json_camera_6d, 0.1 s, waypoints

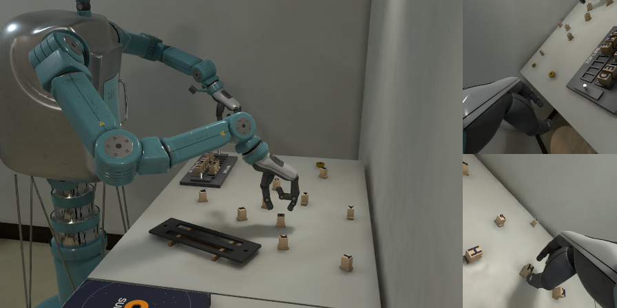R 119 124 1204, 0 95 32, 99 4 -12, 20, tips 15 23 124, 15 71 126, 7 43 74. L -7 -90 1757, 0 95 32, -91 -13 39, 19, tips 15 -23 124, 15 -71 126, 6 -43 74. Base. Camera 564, 0 -95 -32
{"right": {"position": [0.119, 0.124, 1.204], "rotation": [0.123, -0.322, 0.939, 0.992, 0.036, -0.118], "gripper": 0.020, "thumb": [0.015, 0.023, 0.124], "index": [0.015, 0.071, 0.126], "middle": [0.007, 0.043, 0.074]}, "left": {"position": [-0.007, -0.090, 1.757], "rotation": [-0.407, 0.293, -0.865, -0.913, -0.128, 0.387], "gripper": 0.019, "thumb": [0.015, -0.023, 0.124], "index": [0.015, -0.071, 0.126], "middle": [0.006, -0.043, 0.074]}, "base": [0.000, 0.000, 0.000]}

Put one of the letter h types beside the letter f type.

{"right": {"position": [0.121, 0.132, 1.207], "rotation": [0.123, -0.321, 0.939, 0.992, 0.035, -0.118], "gripper": 0.018, "thumb": [0.015, 0.025, 0.124], "index": [0.015, 0.067, 0.126], "middle": [0.007, 0.044, 0.074]}, "left": {"position": [-0.008, -0.090, 1.757], "rotation": [-0.404, 0.294, -0.866, -0.915, -0.129, 0.383], "gripper": 0.019, "thumb": [0.015, -0.022, 0.124], "index": [0.015, -0.071, 0.125], "middle": [0.006, -0.043, 0.074]}, "base": [0.001, 0.000, 0.000]}
